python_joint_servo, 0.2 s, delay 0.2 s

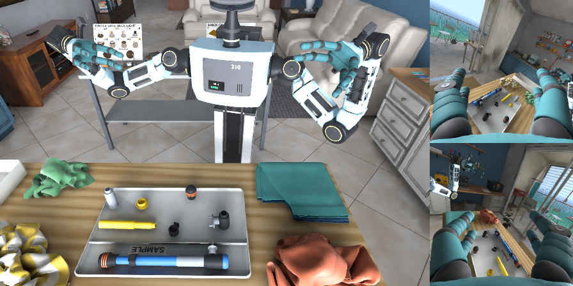R joints 28 60 23 103 -48 84 -142, 418 -301 506, 35 93 -11, 90 -30 31, 90, tips 19 -53 131, 19 54 131, -19 54 131, -19 -54 131. L joints 33 43 38 130 -87 87 -65, 405 294 531, 79 -61 -7, -54 -74 39, 112, tips 19 66 131, 19 -66 131, -19 -66 131, -19 66 131. Torso joints 702. Base. Camera 1033 208 765, -76 -22 -61, -27 96 -1
right.servo_j([0.493, 1.047, 0.410, 1.790, -0.832, 1.465, -2.471])
right.gripper.move(0.090)
right.move_thumb(0.019, -0.053, 0.131)
right.move_index(0.019, 0.054, 0.131)
right.move_middle(-0.019, 0.054, 0.131)
right.move_ring(-0.019, -0.054, 0.131)
left.servo_j([0.570, 0.759, 0.666, 2.273, -1.523, 1.517, -1.136])
left.gripper.move(0.112)
left.move_thumb(0.019, 0.066, 0.131)
left.move_index(0.019, -0.066, 0.131)
left.move_middle(-0.019, -0.066, 0.131)
left.move_ring(-0.019, 0.066, 0.131)
torso.move(0.702)
base.move(0.000, 0.000, 0.000)

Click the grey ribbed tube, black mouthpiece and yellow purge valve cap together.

right.servo_j([0.145, 0.950, 0.571, 1.952, -1.113, 1.404, -2.365])
right.gripper.move(0.057)
right.move_thumb(0.019, -0.034, 0.131)
right.move_index(0.019, 0.036, 0.131)
right.move_middle(-0.019, 0.036, 0.131)
right.move_ring(-0.019, -0.036, 0.131)
